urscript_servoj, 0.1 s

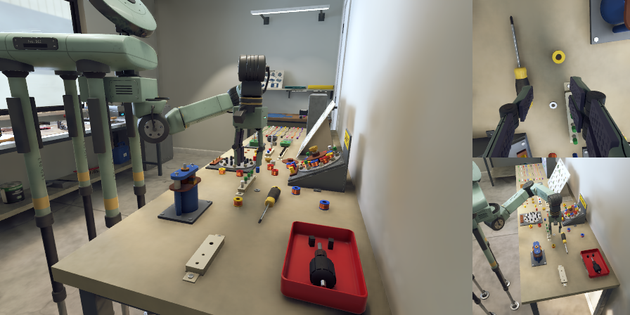R joints -20 105 71 109 68 102 24, 568 -263 134, -1 0 -100, -88 47 1, 48. Torso joints 616. Base. Camera 509 -975 331, 3 96 -26, 100 -3 1
servoj([-0.3538, 1.8387, 1.2359, 1.9056, 1.1924, 1.7834, 0.4179])
rq_move(153)
set_torso([0.616])
set_base([0.000, 0.000, 0.0000])

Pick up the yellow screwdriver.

servoj([-0.3711, 1.7992, 1.3173, 1.8255, 1.2862, 1.7498, 0.4556])
set_base([0.000, 0.000, -0.0002])
